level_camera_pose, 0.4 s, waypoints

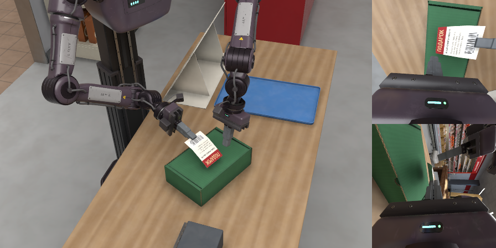R -31 1017 1088, 69 26 -67, 19 -97 -18, 0. L 81 1012 1053, -16 97 -20, -72 2 69, 0. Base. Camera 1168, -3 66 75, 100 5 0
R492754522569526433519403482000 L520753513484597480428502569000 B500500500

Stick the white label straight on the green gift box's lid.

R494767524569526433519403482000 L515758509484597480428502569000
